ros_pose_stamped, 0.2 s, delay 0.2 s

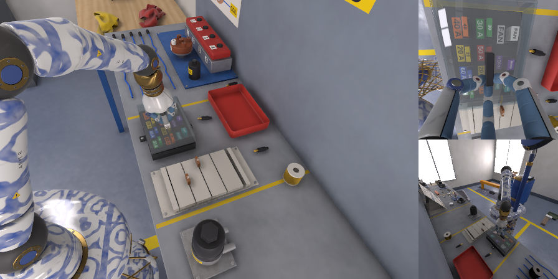R 347 378 89, 13 12 -98, 96 -27 9, 9, tips 0 -11 145, 13 8 146, -9 5 145. Camera 384 -188 677, 13 62 -77, 99 -14 5
pose: {position: {x: 0.3469, y: 0.3776, z: 0.0890}, orientation: {x: -0.793, y: -0.603, z: -0.087, w: 0.007}}
gripper: {position: 0.0086}
thumb: {thumb_x: 0.0000, thumb_y: -0.0109, thumb_z: 0.1450}
index: {index_x: 0.0128, index_y: 0.0084, index_z: 0.1460}
middle: {middle_x: -0.0092, middle_y: 0.0054, middle_z: 0.1450}

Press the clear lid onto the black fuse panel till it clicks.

pose: {position: {x: 0.3472, y: 0.3778, z: 0.0791}, orientation: {x: -0.793, y: -0.602, z: -0.087, w: 0.009}}
gripper: {position: 0.0347}
thumb: {thumb_x: 0.0010, thumb_y: 0.0181, thumb_z: 0.1240}
index: {index_x: -0.0252, index_y: -0.0156, index_z: 0.1090}
middle: {middle_x: 0.0261, middle_y: -0.0122, middle_z: 0.1126}
